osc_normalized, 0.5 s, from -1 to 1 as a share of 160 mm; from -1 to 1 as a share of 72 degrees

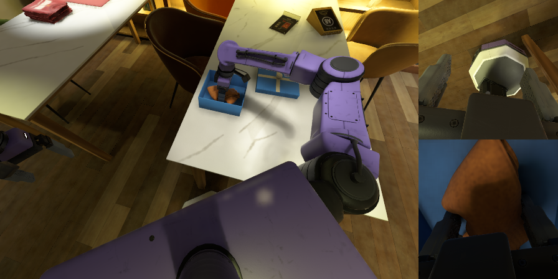R 562 -291 768, 0 0 -100, 78 -63 0, 80. L 399 338 912, 0 0 -100, 33 -94 0, 94. Base. Head -23 63. Camera 108 -25 1314, 42 -18 -89, -39 -92 0

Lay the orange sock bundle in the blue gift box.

[0.000, 0.001, 0.107, 0.000, 0.000, 0.000, -1.00, 0.000, 0.000, 0.000, 0.000, 0.000, 0.000, -1.00, 0.000, 0.000, 0.000, 0.000, 0.000]
